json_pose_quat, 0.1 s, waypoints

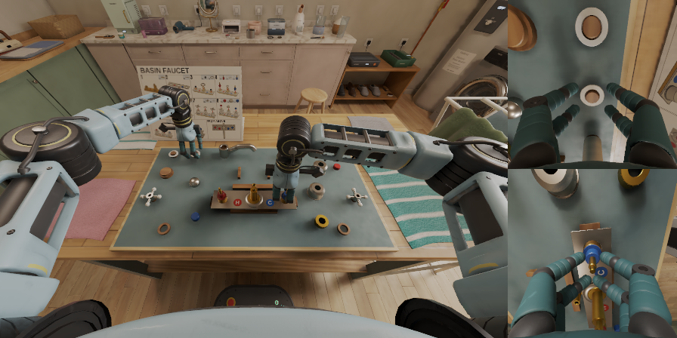R 399 -85 83, 0 0 -100, -100 10 0, 19, tips 18 -17 131, 19 18 130, -19 8 128, -19 -9 128. L 615 237 49, -1 0 -100, 100 -2 -1, 38, tips 19 27 132, 19 -27 131, -19 -27 131, -19 27 131. Base. Head 0 51. Camera 131 0 536, 63 0 -78, 0 -100 0
{"right": {"position": [0.399, -0.085, 0.083], "rotation": [0.002, 0.671, -0.741, 0.000], "gripper": 0.019, "thumb": [0.018, -0.017, 0.131], "index": [0.019, 0.018, 0.130], "middle": [-0.019, 0.008, 0.128], "ring": [-0.019, -0.009, 0.128]}, "left": {"position": [0.615, 0.237, 0.049], "rotation": [0.002, -0.714, -0.700, 0.002], "gripper": 0.038, "thumb": [0.019, 0.027, 0.132], "index": [0.019, -0.027, 0.131], "middle": [-0.019, -0.027, 0.131], "ring": [-0.019, 0.027, 0.131]}, "base": [0.000, 0.000, 0.000], "head": [-0.004, 0.892]}

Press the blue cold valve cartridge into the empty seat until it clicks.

{"right": {"position": [0.403, -0.086, 0.110], "rotation": [0.002, 0.667, -0.745, -0.001], "gripper": 0.035, "thumb": [0.018, -0.024, 0.131], "index": [0.019, 0.026, 0.130], "middle": [-0.019, 0.021, 0.130], "ring": [-0.019, -0.021, 0.130]}, "left": {"position": [0.615, 0.238, 0.039], "rotation": [0.000, -0.714, -0.700, -0.001], "gripper": 0.025, "thumb": [0.019, 0.017, 0.132], "index": [0.019, -0.018, 0.131], "middle": [-0.019, -0.018, 0.131], "ring": [-0.019, 0.018, 0.131]}, "base": [0.000, -0.001, 0.000], "head": [-0.010, 0.889]}
